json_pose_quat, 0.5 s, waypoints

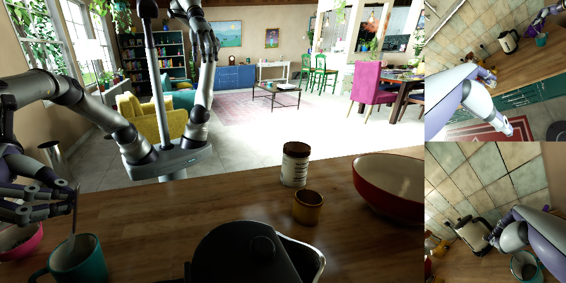R 701 -387 218, 45 78 -43, 86 -50 -1, 0, tips 15 47 135, 23 55 138, 6 58 139, -12 52 134. L 309 85 385, 0 0 -100, -99 13 0, 106, tips 17 12 136, 28 -115 137, 5 -116 138, -18 -116 134. Camera 1046 -317 415, -79 46 -41, 52 85 -5
{"right": {"position": [0.701, -0.387, 0.218], "rotation": [0.270, -0.733, -0.418, -0.463], "gripper": 0.000, "thumb": [0.015, 0.047, 0.135], "index": [0.023, 0.055, 0.138], "middle": [0.006, 0.058, 0.139], "ring": [-0.012, 0.052, 0.134]}, "left": {"position": [0.309, 0.085, 0.385], "rotation": [0.000, 0.661, -0.750, 0.000], "gripper": 0.106, "thumb": [0.017, 0.012, 0.136], "index": [0.028, -0.115, 0.137], "middle": [0.005, -0.116, 0.138], "ring": [-0.018, -0.116, 0.134]}}

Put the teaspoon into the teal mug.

{"right": {"position": [0.696, -0.394, 0.149], "rotation": [0.270, -0.734, -0.418, -0.463], "thumb": [0.022, 0.085, 0.112], "index": [0.021, 0.029, 0.124], "middle": [0.005, 0.042, 0.130]}}
